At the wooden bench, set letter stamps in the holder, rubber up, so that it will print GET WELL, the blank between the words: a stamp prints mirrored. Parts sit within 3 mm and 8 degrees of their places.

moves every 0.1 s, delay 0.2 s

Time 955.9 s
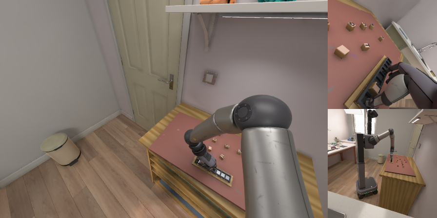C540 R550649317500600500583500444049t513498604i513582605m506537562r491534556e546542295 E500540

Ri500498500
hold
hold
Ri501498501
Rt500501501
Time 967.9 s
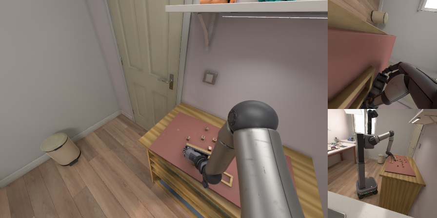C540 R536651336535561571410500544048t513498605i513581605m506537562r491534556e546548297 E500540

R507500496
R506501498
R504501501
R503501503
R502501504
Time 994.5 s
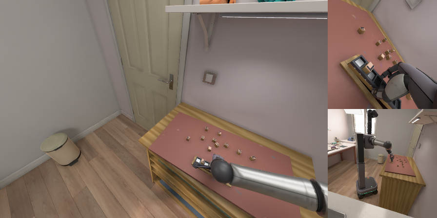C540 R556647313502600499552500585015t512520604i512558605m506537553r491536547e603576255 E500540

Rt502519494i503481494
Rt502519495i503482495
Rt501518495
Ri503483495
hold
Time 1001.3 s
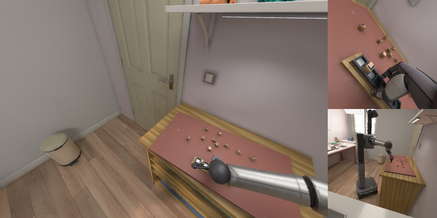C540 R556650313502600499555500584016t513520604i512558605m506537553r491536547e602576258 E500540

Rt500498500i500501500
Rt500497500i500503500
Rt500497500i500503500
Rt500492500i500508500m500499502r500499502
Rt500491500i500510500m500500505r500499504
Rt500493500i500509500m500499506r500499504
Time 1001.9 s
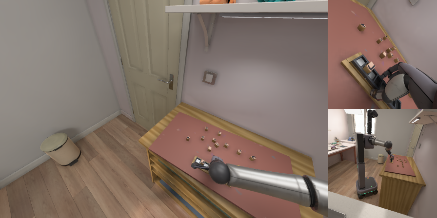C540 R556650313502600499555500584020t513517604i512561605m506537553r491536547e602576258 E500540

Rt500498500i500504500m500499506r500499505
Ri500499500m499500505r500499504
Rt500501500r500499504
hold
Rm500500501
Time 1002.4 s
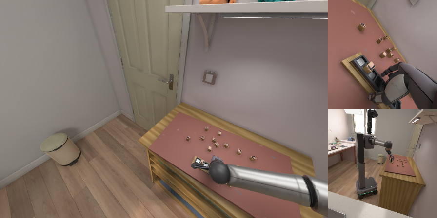C540 R556650313502600499555500584032t512509605i512571605m506536560r491534553e602576258 E500540

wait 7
R499490500t500494500i500506500
R499479500
R499464500t500495500
R500452501
R503443506
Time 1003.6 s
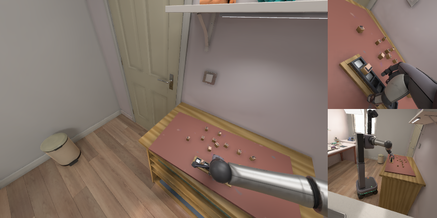C540 R556646313502600499555500584038t512505605i512574605m505536562r491534555e602575257 E500540

R507439514500499500500
R516441529500498500500
R525446545500497500500
R533457560500497501500
R538469570501496501500
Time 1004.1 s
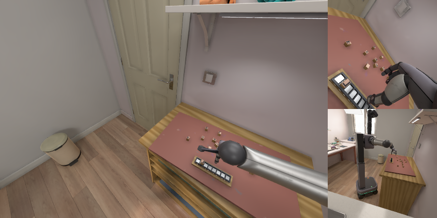C540 R560623320502600499554500584039t512504605i512575605m505536562r491534555e604573251 E500540

R542482575501496501500e489484527
R544491577501496500500e485486534
R542497573501496500500e482489538
R538499567502496500500e480492539
R531500554e481496534
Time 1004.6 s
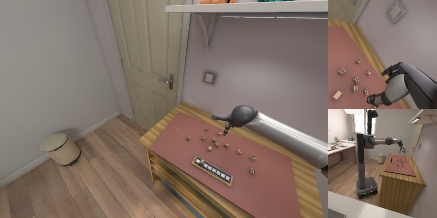C540 R577613349500600499549501587039t512504605i512575605m505536562r491534555e600565259 E500540

R523500540501498500500
R513500523
R506501511
R501500503
hold
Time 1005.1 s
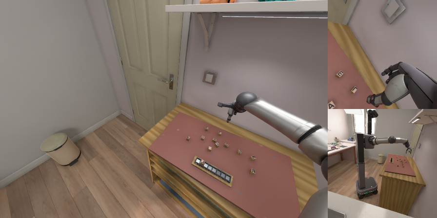C540 R588613368500600499546501589039t512504605i512575605m505536562r491534555e593563272 E500540

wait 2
R499500499
R499503499e501505499
R499510499e501512499
R499519499e501519499
R499526500e500523500
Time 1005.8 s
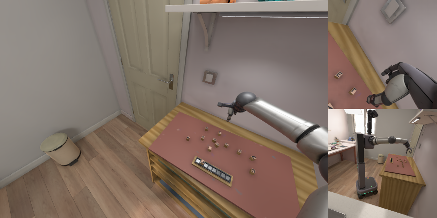C540 R588613368500600500546500589039t512504605i512575605m505536562r491534555e592563273 E500540

R499527500e500524500
R499526500e500524500
R499522499e500523499
R499524499e500525499
R498525499e500527499
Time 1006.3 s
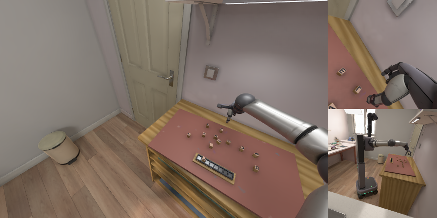C540 R588615368500600500546500589039t512504605i512575605m505536562r491534555e592563273 E500540

R499526499e500528499
R499527500e500528499
R499526499e501528499
R499523499e501526499
R499517499e501523499
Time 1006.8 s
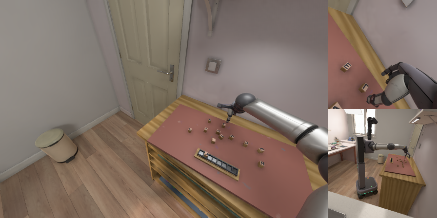C540 R588615368500600500546500589039t512504605i512575605m505536562r491534555e592562273 E500540

Re500515499
hold
hold
hold
hold
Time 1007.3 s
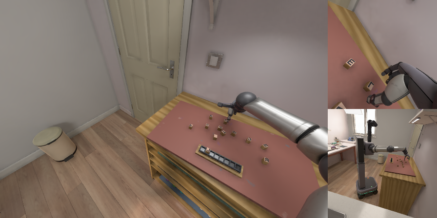C540 R588613368500600500546500589039t512504605i512575605m505536562r491534555e592563273 E500540

R499507500t500505500i500495500
R499514501501499500500t500512500i500488500
R499519501
R499519501t500510500i500488500
R499517500t500509500i500489500
R499512500t500509500i500494500
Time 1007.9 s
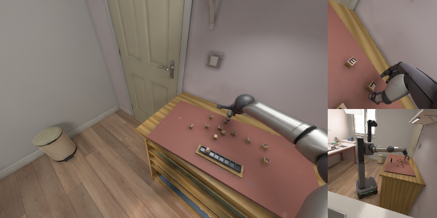C540 R588617369500600500545500589026t512513605i512566605m505536562r491534555e592564273 E500540

R499507499t500502500i500496500
Rt501503499i501493499m500500499r500500499
Rt500503500i500497500m500501500r500501500
Rt501504499i501496499m500500499r500500499
Rt501507498i501494498m500500498r500500498
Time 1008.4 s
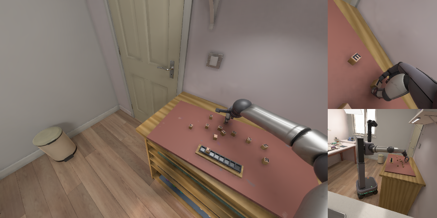C540 R588622369500600501545500589012t512521605i512556605m505536562r491534555e592566274 E500540

Rm500500497
Rt500506499i501493499r500500498
Rm500500497r500500498
R499496499i501494498r500500498
R499491499i500495498m500500497r500500498
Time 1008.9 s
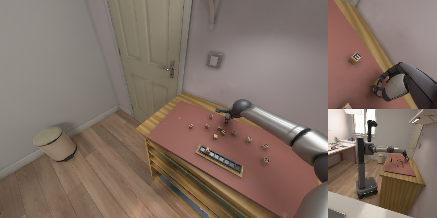C540 R588622369500600500545500589008t513524604i513553605m505537559r492534553e592566274 E500540

R498483499500498500500t500504499i500497499r500500498
R496476497500495500500t500503499i500498499r500501499
R493472494500489500500t500504499
R489472489499481501500t500503499m500500501
R485476485499473502500t501506499i501495499
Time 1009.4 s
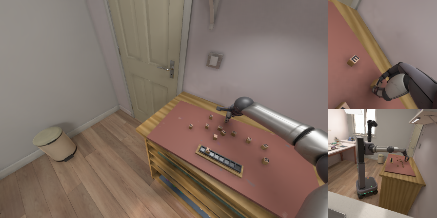C540 R588618368500600500543500590009t513524604i513553605m505537556r492534550e593564273 E500540

R481484481498466502500i501494499m500500499r500500499
R478491478498460502500e511509484
R474496475497454502500i501493498r500501498e509511487
R472498473497449502500e507512490
R469499471496445502500t500505499i500495499
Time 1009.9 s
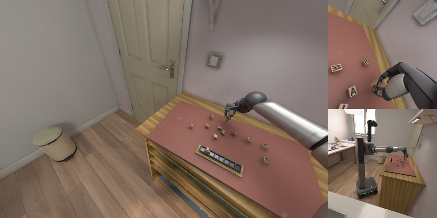C540 R581609362498600498505502600008t513524604i513553605m505537556r492535550e597564267 E500540

R468499470496443502500t500505499i500496499r500500501
R466499469495440501500t500504499i500497499m500500501
R465499468495439500500t500503499r500499502
R464499467495438499500t500502500i500498500m500500502r500499502
R464499467495438498500i500497499m500500502r500499502e486500523
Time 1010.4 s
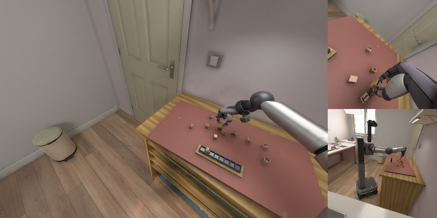C540 R569609350500600491434507574008t513524604i513553605m505537555r491536549e598567266 E500540

R465500466495439497500t501506499i501494499
R466500467495441497500t501505499i501495499r500500499
R467500469496444496500t500504499i500496499r500500499
R469500470497448496500t500503499i500497499r500500501
R472501472498452496500i500498499m500500501
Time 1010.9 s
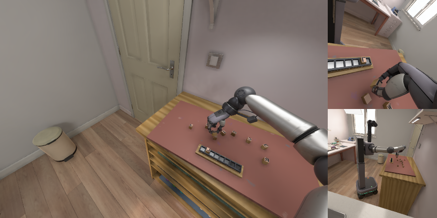C540 R555609336513599490401513495008t513524605i513553605m505537557r492534551e592566274 E500540

R476502475499457496500t500502500i500498500
R479504478499462497500i500498500m500500502r500500501e489499512
R482504482499469497500t500503499i501496499e492502509
R486504486500477498500t500503499i501497499e494502507
R491502491500485499500t500502499i500498499
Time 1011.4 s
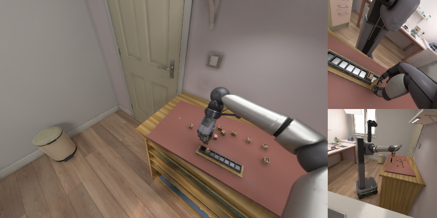C540 R544610326523597500428517433009t513523605i513553606m505537558r492534552e587564281 E500540

Rr500500501
hold
Rt500506499i501494499
Rt500507498i501493498m500500498r500500498
Rt500508498i501493498m500500497
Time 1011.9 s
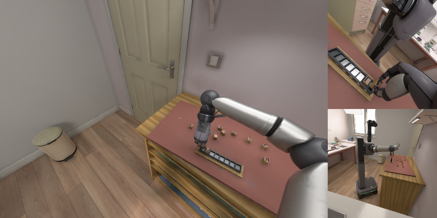C540 R541611322524597505445518418009t513523604i513553605m505537560r492534553e585564283 E500540

R499500500t501505499i501495499
R499504500m500500498r500501498
R500508500
R500510499500501500500t500504499i500496499r500500499
R500510499t500503499i500497499m500500501r500500501
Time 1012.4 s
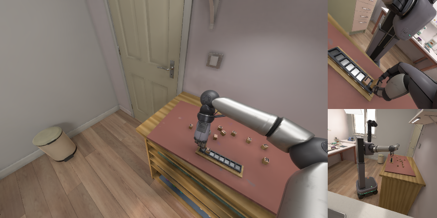C540 R541611322524597505445518418008t513524604i513553605m506537557r492535551e585564283 E500540

R499508499t500502500r500499501
R499506500500500501500i500498500m500500502r500499502
R498503499m500500502
R498502498502499503500
R499501496506498507500m500500502r500500501
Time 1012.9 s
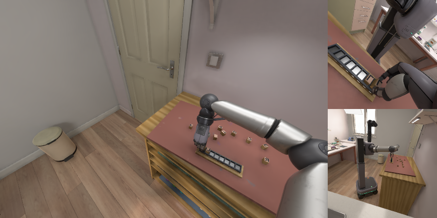C540 R541615322524597504444517419009t513523605i513553605m506537557r492534551e585566283 E500540

R501502496510497510500r500500501
R502502496511497509500t500502500i500498499
R502502497509498505500r500500501
Rm500500501
Rt500502499r500500501
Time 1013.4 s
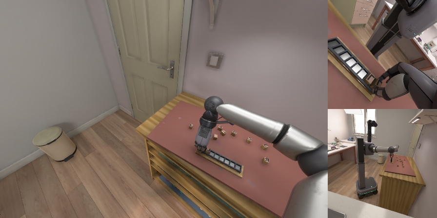C540 R541617322514598513445519419009t513523605i513553606m506537560r492534553e589567279 E500540

R499500500501500500500i500499500
hold
hold
R499501499501500500500
hold
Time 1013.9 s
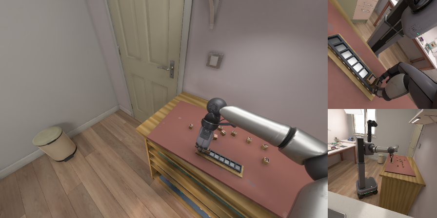C540 R541617322513598518445522419009t513523604i513554606m506537561r492534554e591567277 E500540

R500502500499500501500
R500502501495500503500
R501502502492500505500
R501502503490500507500
R501502503489500507500
